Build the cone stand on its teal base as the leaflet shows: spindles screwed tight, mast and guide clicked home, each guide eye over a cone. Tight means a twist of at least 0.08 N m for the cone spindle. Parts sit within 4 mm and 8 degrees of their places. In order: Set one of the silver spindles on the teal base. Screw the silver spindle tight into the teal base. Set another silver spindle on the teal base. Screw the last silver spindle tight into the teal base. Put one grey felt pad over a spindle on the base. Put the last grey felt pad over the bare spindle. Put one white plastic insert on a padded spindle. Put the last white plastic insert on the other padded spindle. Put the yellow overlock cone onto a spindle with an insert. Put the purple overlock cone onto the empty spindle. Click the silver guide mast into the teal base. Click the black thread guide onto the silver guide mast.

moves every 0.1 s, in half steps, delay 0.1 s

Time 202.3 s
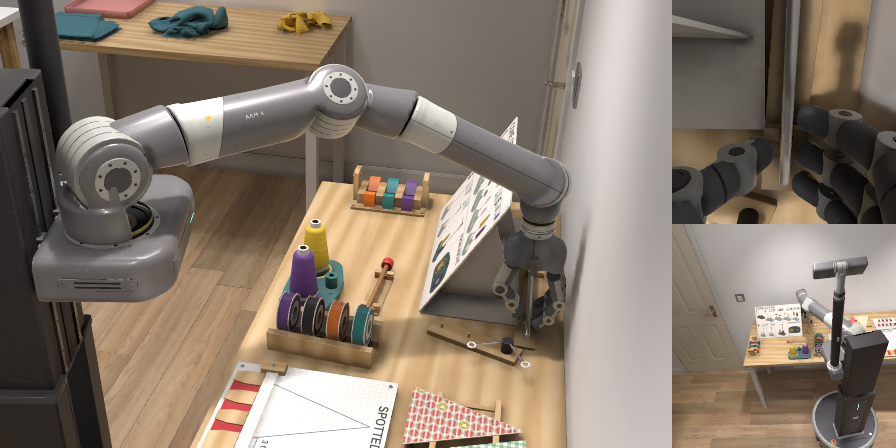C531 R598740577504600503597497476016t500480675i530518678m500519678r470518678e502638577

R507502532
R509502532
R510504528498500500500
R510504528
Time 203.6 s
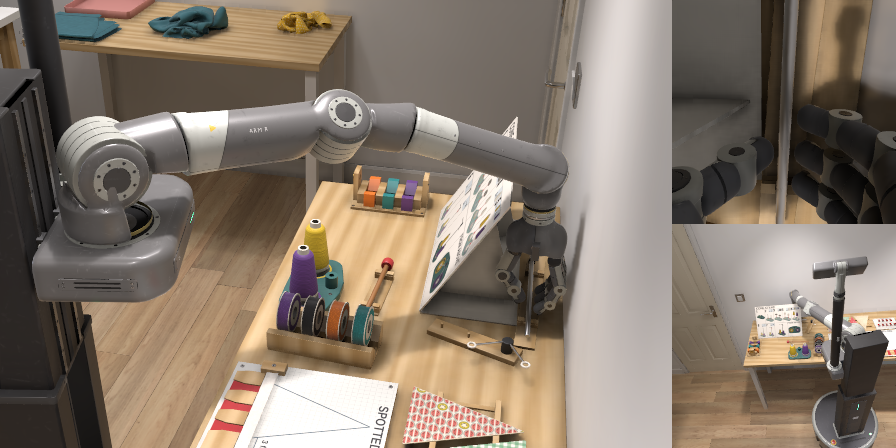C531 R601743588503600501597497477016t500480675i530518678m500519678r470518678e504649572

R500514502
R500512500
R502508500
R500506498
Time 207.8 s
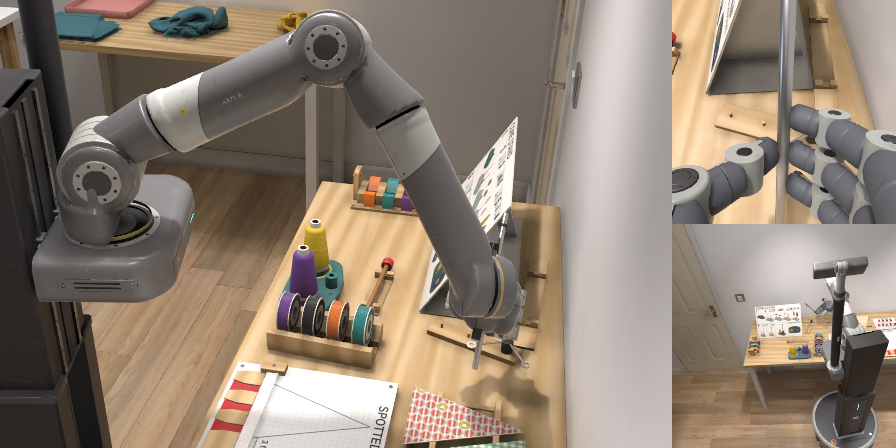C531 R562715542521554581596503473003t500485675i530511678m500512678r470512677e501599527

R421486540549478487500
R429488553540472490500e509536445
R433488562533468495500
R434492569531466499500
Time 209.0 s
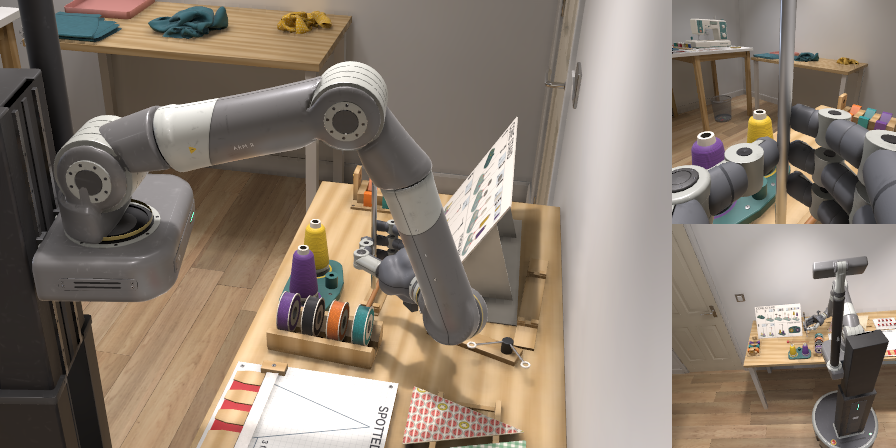C531 R520708585451506587587502548003t500485675i530511678m500512678r470512677e508616523

R443500576504456503500
R444506574504456503500e509530570
R450514563502462502500
R460520548500470502500
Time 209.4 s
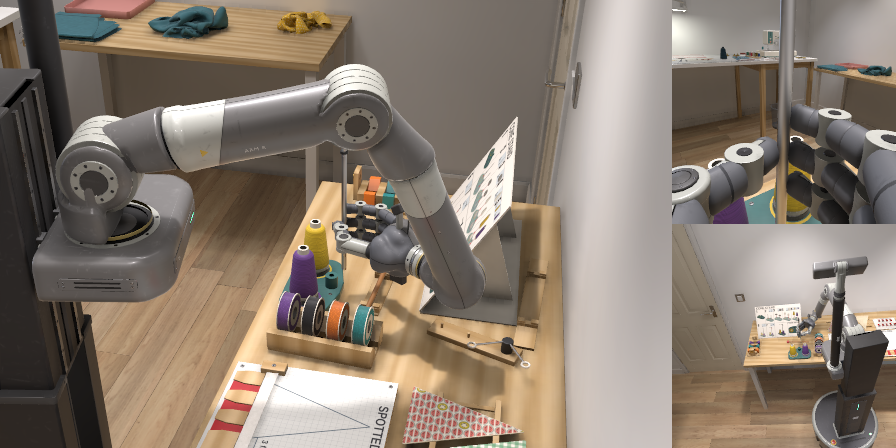C531 R506711602424503565565503576003t500485675i530511678m500512678r470512677e510623537

R478524525500484500500
R493526507
R500518498
hold
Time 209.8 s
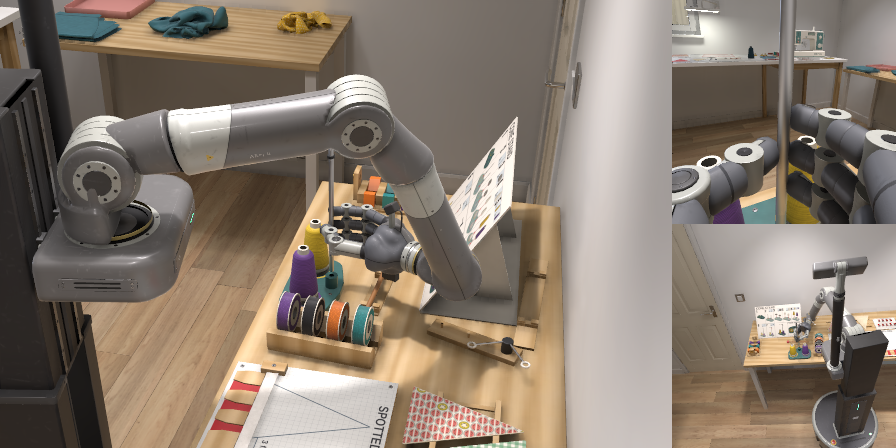C531 R504715604421503562562502579003t500485675i530511678m500512678r470512677e511628541

hold
hold
R500502500
R500506498
R498510498
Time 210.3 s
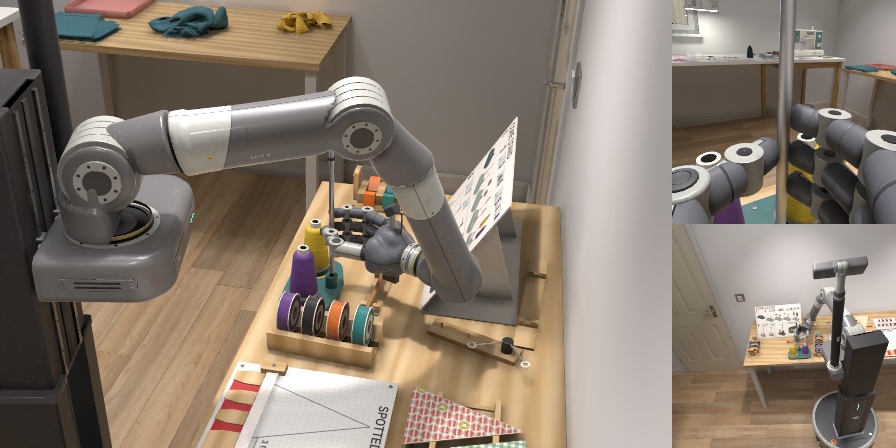C531 R504716604421503562562502579003t500485675i530511678m500512678r470512677e511629541

R498510498
R500510500
R500512500
R500512500
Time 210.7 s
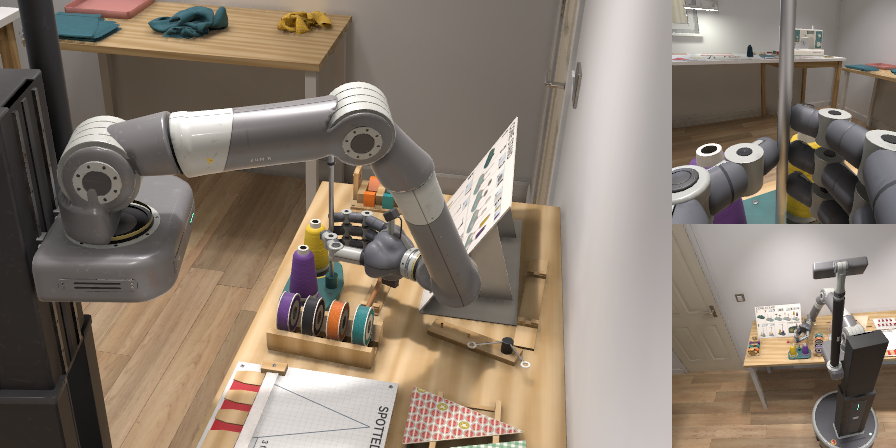C531 R504718604421503562562502579003t500485675i530511678m500512678r470512677e512631541

R500510500
R500510500
R500512500
R500512500
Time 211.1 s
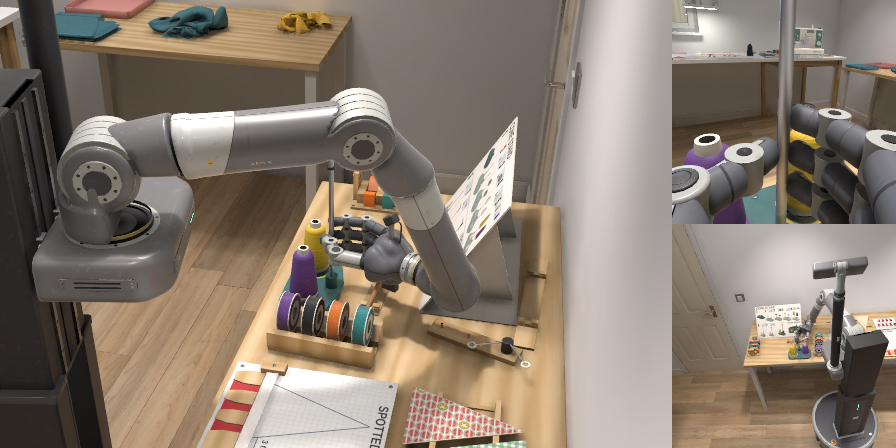C531 R504721604421503562562502579003t500485675i530511678m500512678r470512677e512634541

R500510498
R500510498
R500508500
hold
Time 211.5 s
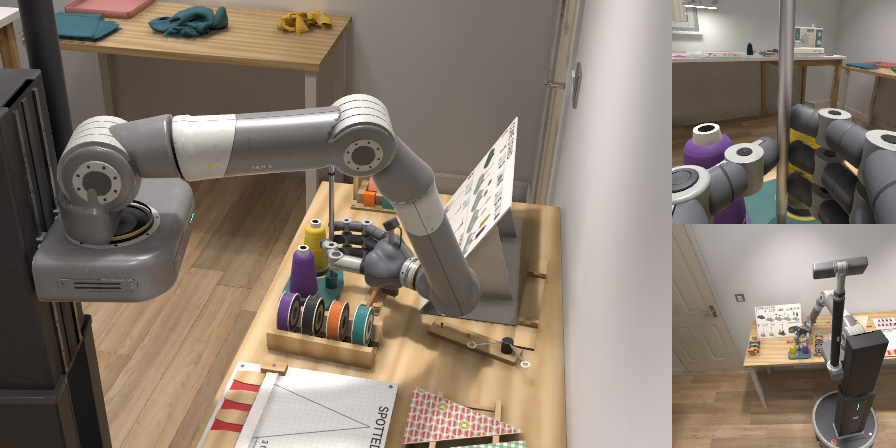C531 R504723604421503562562502578003t500485675i530511678m500512678r470512677e512636541

hold
hold
R500506500
R500510500
R498514498
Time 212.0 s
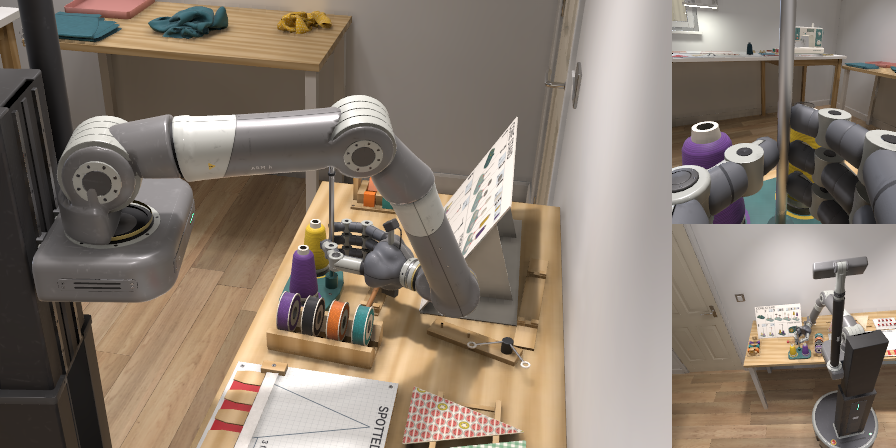C531 R504723604422503562562502578003t500485675i530511678m500512678r470512677e512636541

R498518498
R500522498
R500524498
R500522498
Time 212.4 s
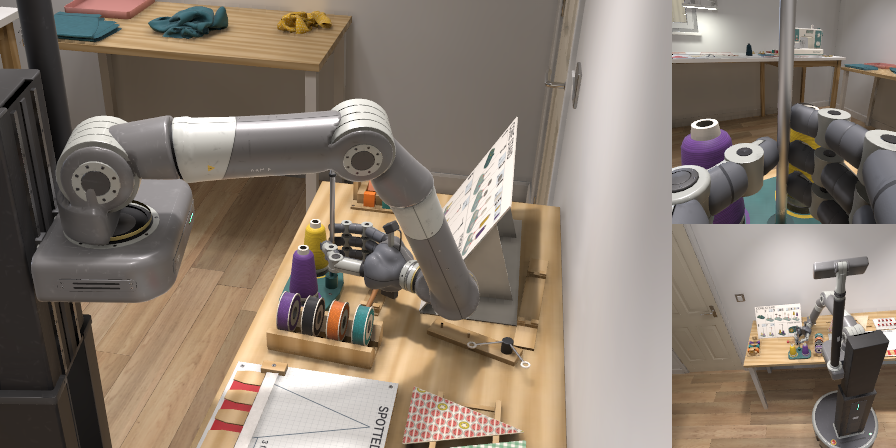C531 R503725604421503562562502579000t500487675i530509677m500510677r470512677e512638541

hold
R513506492t500527484i500487494m500486494r500486494
hold
R518504491
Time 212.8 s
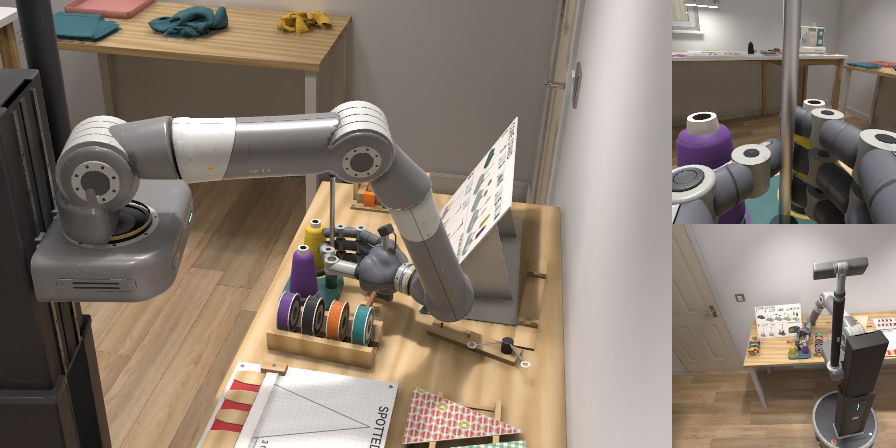C531 R501726605421503561562502579000t500491673i530505675m500506676r470508676e512639541

R518500491
R518494491
hold
hold
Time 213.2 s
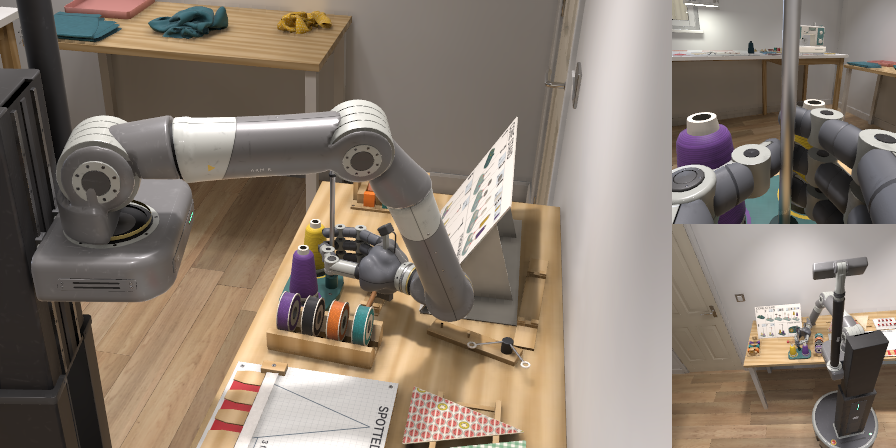C531 R501726605421503561561503579000t500492673i530504675m500506676r470508676e512638541

R502500498500500500500
hold
Ri500489495m500488494r500488494
Ri500491496r500489495
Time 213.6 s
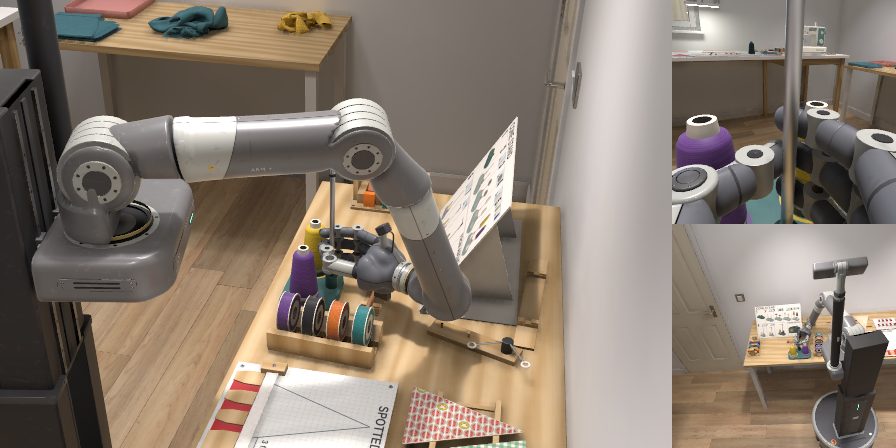C531 R500726605421503561561503579000t500495672i530501674m500511678r470505675e512638542

R502500498500500500500
hold
hold
R505500497
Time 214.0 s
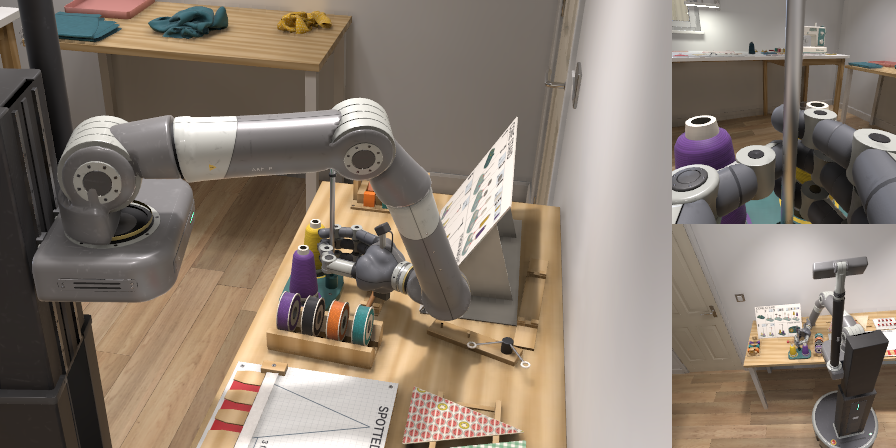C531 R500726606421503561561503579000t500496671i530499674m500511679r470502675e512637542

R500500498t500520487m500481491
Rt500519487m500482492
R502500498
Rt500517487i500495498m500482492
Rm500483492r500494497
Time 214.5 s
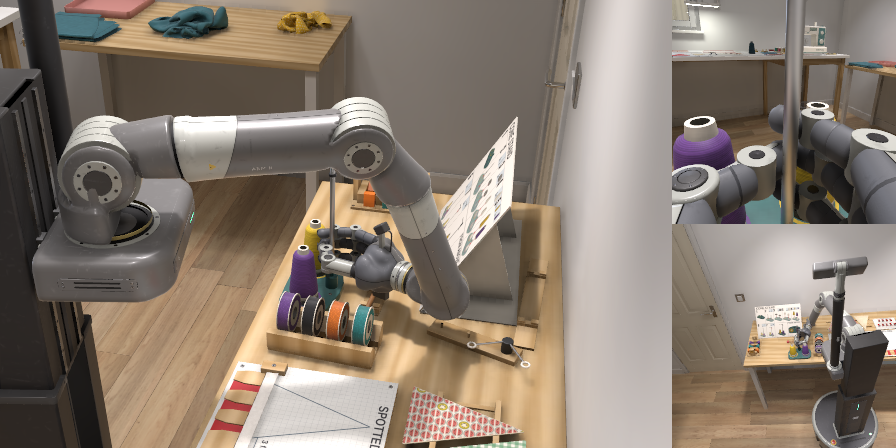C531 R499726606421503561561503579000t500496670i530496673m500512678r470500673e512637542

Rt500507493i500498499m500492497r500497499
Rt500496499i500501500m500504501r500500501
Rt500494499i500502500m500506502r500502500
Rt500493500i500503500m500508502r500503500
Ri500504500m500506501r500504500
Rt500491503i500513502m500507500r500510501
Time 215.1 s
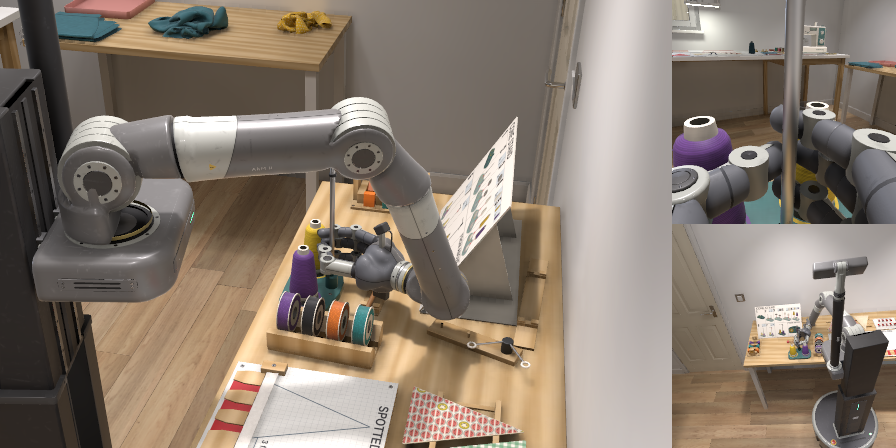C531 R500726606421503561561503579007t500490669i530500673m500519680r470504674e512637542

Rt500489504i500519503m500506499r500517502
Rt500489505i500520504m500503499r500517503
Rt500491504i500512503m500501499r500510503
Rm500499499
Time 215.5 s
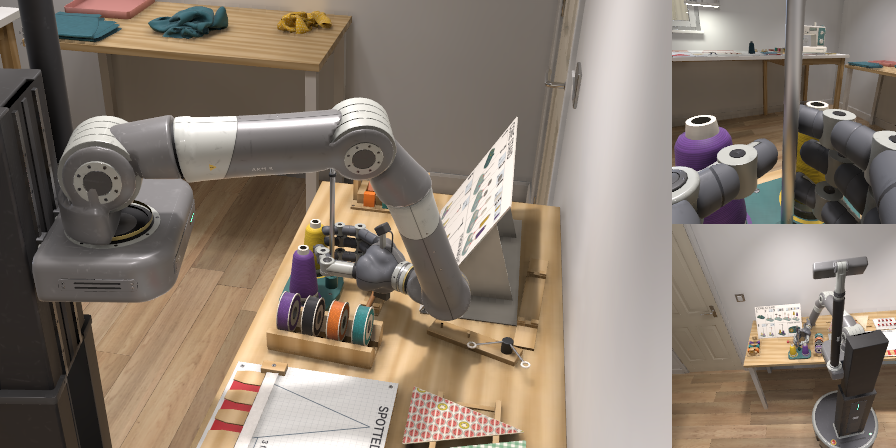C531 R500726605421503561561503579022t500479674i530520677m500524679r470521677e512637542

R511494492
R536480477
R552472468500502498500t500499501m500499500
R547476469497504495500
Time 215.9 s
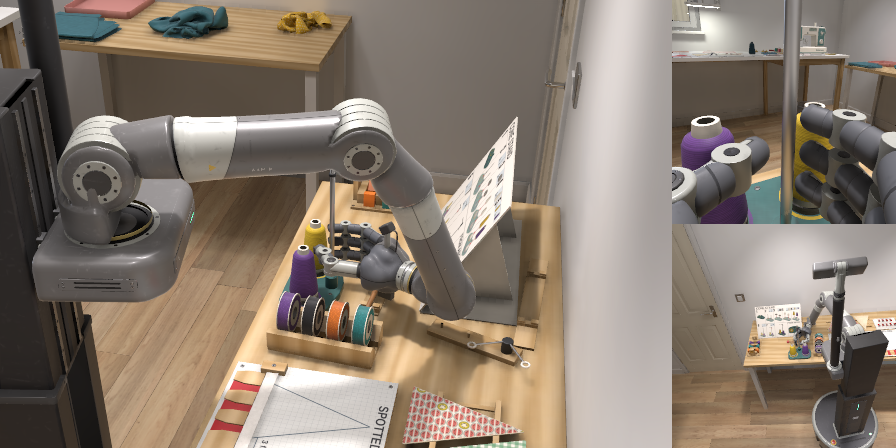C531 R507723601421504562562502579024t500476675i530521678m500523678r470521678e512637538

R543482470493504491500t500503501i500496501m500494500r500495500
R552482466490508488500
R564482453486514486500t500505500i500495500m500494500r500495500e495458483
R574480443484518483500t500505500e493454481
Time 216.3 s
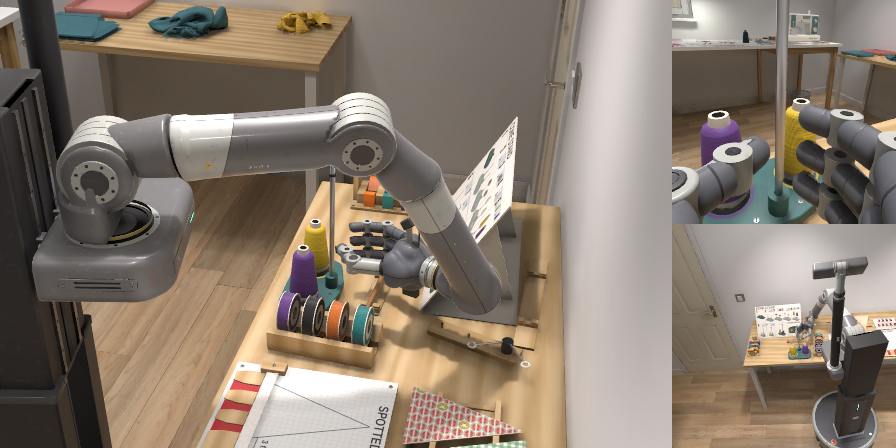C531 R517719595425513565566503575017t500478676i530518679m500518678r470517678e512629534

R578480440482524483500t500503499i500497499m500498499r500498499e492452474
R583482438480528485500t500507497i500495498m500495498r500495498e490454472
R583484436480532487500t500502500i500499500m500498500r500499500e488454476
R583486436480538487500t500505498i500498499m500497499r500497499e487454482
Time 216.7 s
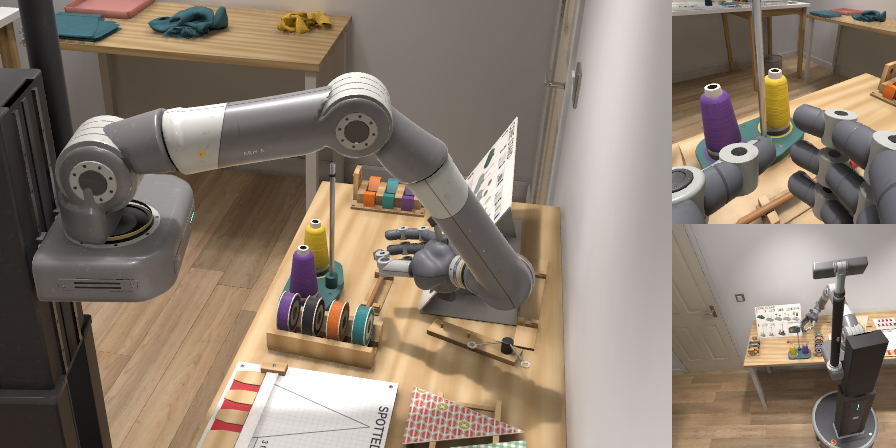C531 R535716581441531575579504561007t500483674i530514677m500514677r470514677e509619529

R585488439478542486500t500507498i500497499m500496499r500497499
R584490442476544488500t500499501i500501500m500502500r500501500
R586492445475544490500i500502501m500503501r500503501
R589496449473546492500
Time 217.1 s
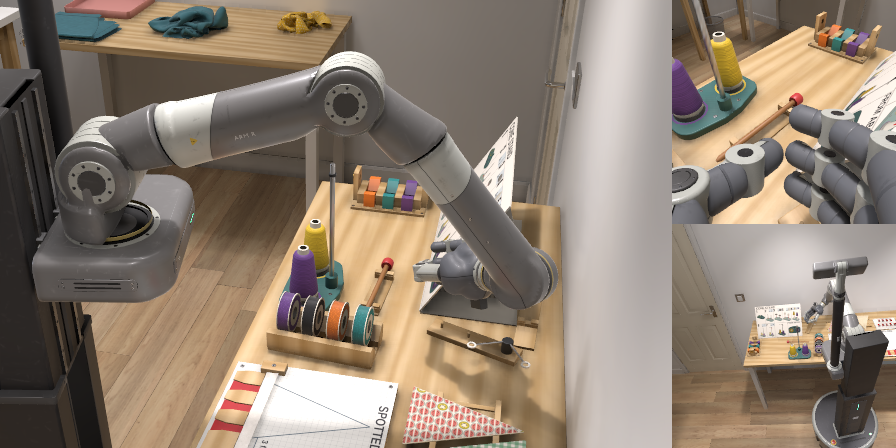C531 R555714568470549582595504532003t500487674i530513677m500512677r470512677e506610526

R592504458467548491500
R592512468461548492500e487464559
R592524480452546494500
R589540498444540497500
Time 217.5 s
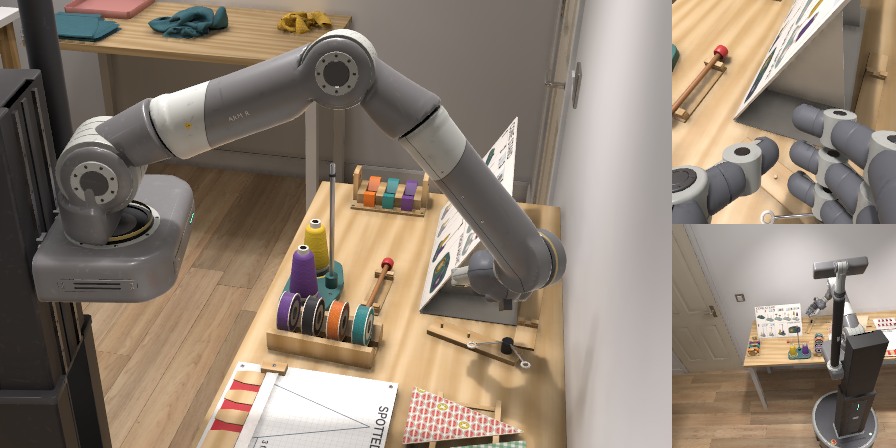C531 R576716559501570571600503497008t500484675i530515678m500515678r470515678e504604537

R575552512441530499500
R553558521445520501500
R537558524451510502500
R523558524457504503500
